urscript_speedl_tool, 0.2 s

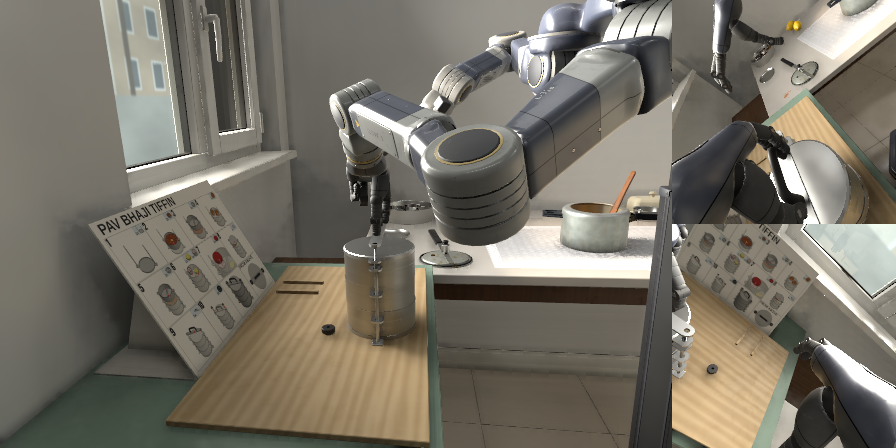R 141 180 1058, 0 100 0, -99 0 16, 96, tips 15 -34 108, 21 128 109, 4 128 110, -12 129 106, -30 123 86. L 68 213 828, 0 100 1, -19 1 -98, 64, tips 15 -8 124, 24 -85 125, 6 -91 125, -10 -42 56, -22 -42 51. Base. Camera 429, -1 25 97, 100 5 0

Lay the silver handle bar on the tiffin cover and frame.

speedl(in_tool([0.000, 0.000, 0.000, 0.00, 0.00, 0.00]), a=5) # right
rq_move(0) # right
set_thumb([0.000, 0.000, 0.000]) # right
set_index([0.000, 0.000, 0.000]) # right
set_middle([0.000, 0.000, 0.000]) # right
set_ring([0.000, 0.000, 0.000]) # right
set_little([0.000, 0.000, 0.000]) # right
speedl(in_tool([-0.001, 0.000, 0.026, 0.00, 0.00, 0.00]), a=5) # left
rq_move(124) # left
set_thumb([0.000, 0.000, 0.000]) # left
set_index([0.000, 0.000, 0.000]) # left
set_middle([0.000, 0.000, 0.000]) # left
set_ring([0.000, 0.000, 0.000]) # left
set_little([0.000, 0.000, 0.000]) # left
set_base([0.000, 0.000, 0.00])
